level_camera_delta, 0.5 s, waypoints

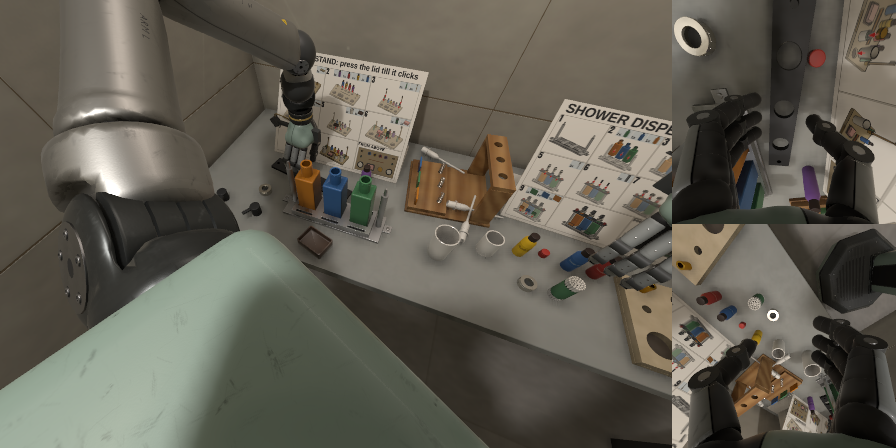R 439 351 188, 0 100 -1, -84 -1 -54, 66, tips 0 -43 145, 23 41 147, 0 41 147, -23 41 147. L -89 540 591, -1 100 -2, 53 2 85, 51, tips 0 35 145, 23 -34 147, 0 -34 147, -23 -34 146. Base. Head 45 55. Camera 600, 0 82 57, 100 0 0

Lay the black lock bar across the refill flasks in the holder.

R500500500500500500501t500499500i500500500m500500500r500500500 L502548499500501500501t500500500i500500500m500500500r500500500 B500500500 E500500
